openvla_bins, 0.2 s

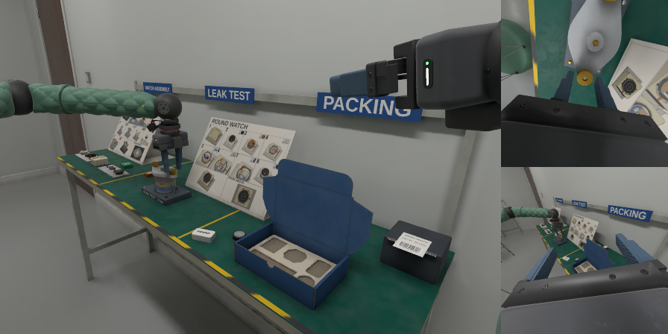R 148 -93 293, -19 -21 96, 97 -19 15, 110. L -272 1 994, -2 95 31, 67 -22 71, 40. Base. Camera 438, 1 -95 -31

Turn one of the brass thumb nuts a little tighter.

128 128 128 128 128 128 255 128 133 130 128 127 128 92 128 128 128
